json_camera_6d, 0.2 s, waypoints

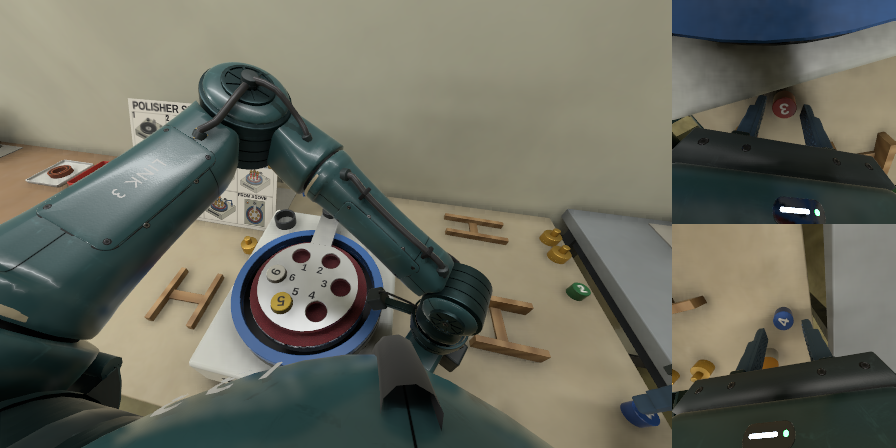R 467 259 342, 0 70 71, 98 16 -16, 48. L 134 229 419, 1 71 71, 67 -53 52, 48. Base. Head 12 45. Camera 1266, 0 -71 -71
{"right": {"position": [0.467, 0.259, 0.342], "rotation": [0.219, -0.693, 0.687, 0.976, 0.155, -0.155], "gripper": 0.048}, "left": {"position": [0.134, 0.229, 0.419], "rotation": [-0.742, -0.471, 0.478, 0.671, -0.527, 0.521], "gripper": 0.048}, "base": [0.000, 0.000, 0.000], "head": [0.210, 0.785]}

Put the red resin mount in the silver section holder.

{"right": {"position": [0.467, 0.258, 0.343], "rotation": [0.219, -0.693, 0.687, 0.976, 0.155, -0.155], "gripper": 0.048}, "left": {"position": [0.134, 0.229, 0.419], "rotation": [-0.742, -0.470, 0.478, 0.670, -0.528, 0.522], "gripper": 0.008}, "base": [0.000, 0.000, 0.000], "head": [0.210, 0.785]}
